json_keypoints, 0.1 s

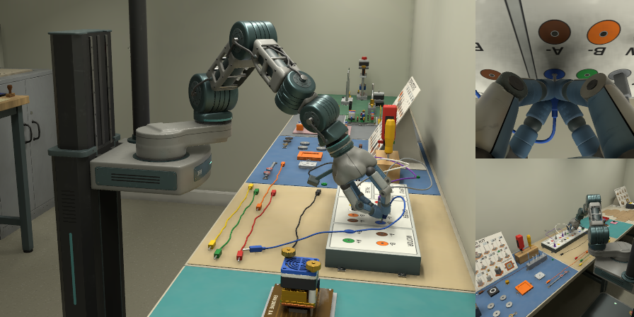R 654 -192 73, 56 0 -83, 58 71 39, 7, tips 0 -9 156, 8 0 157, 0 17 155, -17 0 155. Base. Camera 617 -1551 525, -21 95 -24, 98 22 1
{"arm": {"points": [587.5, -192.4, 173.0, 646.4, -202.0, 68.0, 662.1, -182.7, 78.6], "thumb": [0.0, -8.8, 156.4], "index": [8.3, 0.0, 157.0], "middle": [0.0, 17.2, 155.2], "ring": [-17.3, 0.0, 155.2]}, "base": [0.0, 0.0, 0.000]}

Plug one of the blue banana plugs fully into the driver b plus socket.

{"arm": {"points": [583.9, -193.6, 174.6, 641.3, -200.4, 68.9, 653.2, -186.1, 76.3], "thumb": [0.0, 9.4, 145.0], "index": [-20.2, 0.0, 136.1], "middle": [0.0, -6.7, 140.3], "ring": [7.1, 0.0, 140.3]}}
